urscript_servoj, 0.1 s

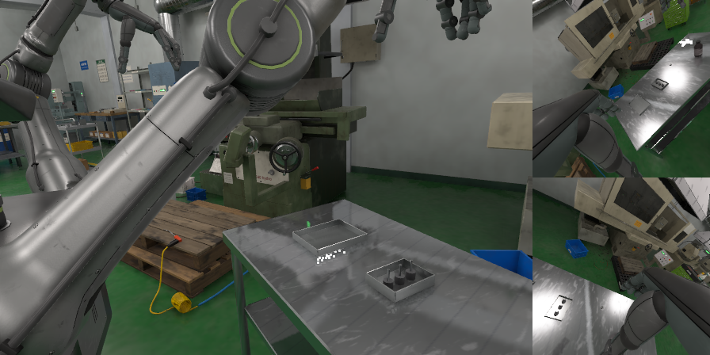R joints 126 12 26 14 -112 21, 709 -10 1368, 0 0 -100, 100 0 0, 114, tips 18 -13 147, 25 124 148, 5 125 149, -15 125 145, -33 123 122. L joints 45 142 90 139 -97 12, 269 480 1367, 0 0 -100, -100 0 0, 114, tips 18 13 147, 25 -124 148, 5 -124 149, -15 -125 145, -33 -123 122. Torso joints 530. Camera 338 -490 1310, 22 93 -28, 97 -25 -7
servoj([2.2037, 0.2095, 0.4499, 0.2527, -1.9523, 0.3729]) # right
rq_move(0) # right
set_thumb([0.018, -0.013, 0.147]) # right
set_index([0.025, 0.124, 0.148]) # right
set_middle([0.005, 0.125, 0.149]) # right
set_ring([-0.015, 0.125, 0.145]) # right
set_little([-0.033, 0.123, 0.122]) # right
servoj([0.7888, 2.4820, 1.5707, 2.4215, -1.6882, 0.2125]) # left
rq_move(0) # left
set_thumb([0.018, 0.013, 0.147]) # left
set_index([0.025, -0.124, 0.148]) # left
set_middle([0.005, -0.124, 0.149]) # left
set_ring([-0.015, -0.125, 0.145]) # left
set_little([-0.033, -0.123, 0.122]) # left
set_torso([0.530])

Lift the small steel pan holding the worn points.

servoj([2.2060, 0.2103, 0.4459, 0.2526, -1.9508, 0.3717]) # right
servoj([0.7863, 2.4844, 1.5668, 2.4237, -1.6882, 0.2094]) # left
set_torso([0.556])
